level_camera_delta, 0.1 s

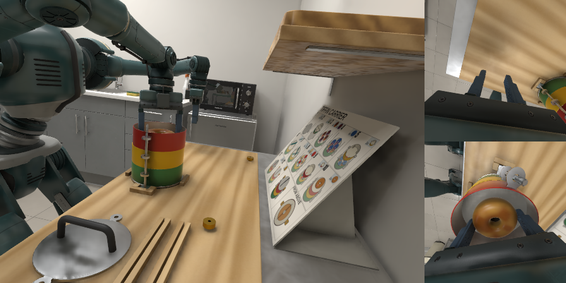R -128 169 637, 5 99 -14, 94 0 34, 87. L -51 164 926, 0 100 0, -1 0 -100, 41. Base. Camera 1127, 3 26 97, 99 -11 0

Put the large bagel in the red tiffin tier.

R500500500500500500511 B500500500
